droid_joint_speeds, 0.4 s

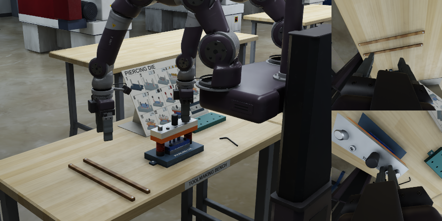R joints -30 35 40 91 0 14 -19, 367 -14 142, 0 0 -100, 75 -66 0, 11. L joints 27 22 53 80 0 24 40, 389 359 184, 1 0 -100, 93 -37 1, 70. Torso joints 922. Base. Camera -702 1198 736, 66 -68 -33, -72 -69 0

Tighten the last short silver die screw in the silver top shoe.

[0.02, 0.00, 0.00, 0.01, -0.05, -0.01, 1.58, 0.72, 0.00, 0.00, 0.00, 0.00, 0.00, 0.00, 0.00, 0.26, 0.000, 0.000, 0.000, 0.000]
